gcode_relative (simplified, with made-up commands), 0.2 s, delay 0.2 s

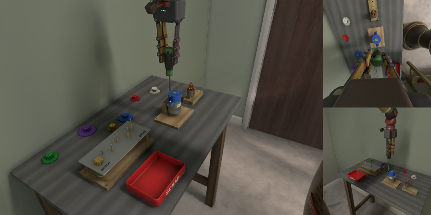R 637 -296 268, 0 0 -100, -93 36 0, 32. Camera 440 419 550, 26 -80 -55, -96 -29 -3

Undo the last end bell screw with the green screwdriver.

G91 G1 X-0.6 Y0.1 Z-3.1 A-0.2 B-0.3 C-6.3 S0.0
